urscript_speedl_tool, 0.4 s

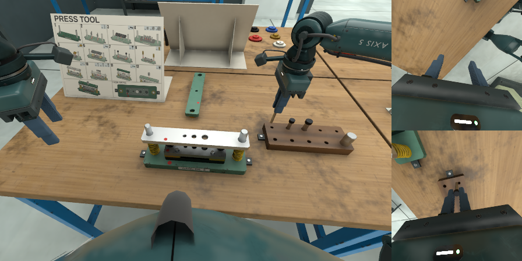R 242 353 413, 0 100 0, 8 0 100, 12. L -302 282 265, 0 100 0, 37 0 -93, 60. Base. Head -5 48. Camera 1324, 0 74 67, 100 0 0

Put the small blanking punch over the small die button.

speedl(in_tool([0.176, -0.080, -0.062, 0.00, 0.00, 0.00]), a=5) # right
rq_move(254) # right
speedl(in_tool([0.000, 0.000, 0.000, 0.00, 0.00, 0.00]), a=5) # left
rq_move(116) # left
set_base([0.000, 0.000, 0.000])
set_head([0.00, 0.00])
